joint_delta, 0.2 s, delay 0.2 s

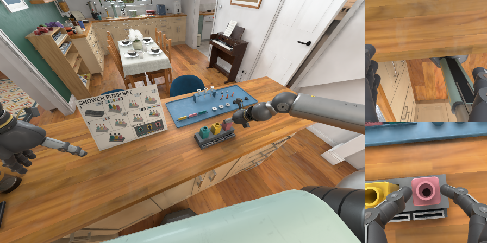R joints 109 83 -124 120 -43 -21 -161, 545 -394 1059, 58 7 -81, 15 -99 3, 38, tips 0 -29 145, 23 102 130, 0 27 146, -23 103 129. L joints 159 61 -137 132 -84 32 -120, 376 330 1239, 0 0 -100, 0 -100 0, 126, tips 0 76 145, 23 -74 147, 0 -74 147, -23 -74 147. Torso joints 864. Base. Camera 131 -18 1589, 65 -14 -75, -22 -98 0

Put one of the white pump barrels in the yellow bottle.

R556512566524379540552501t500499500i500500500m500500500r500500500 B500500500
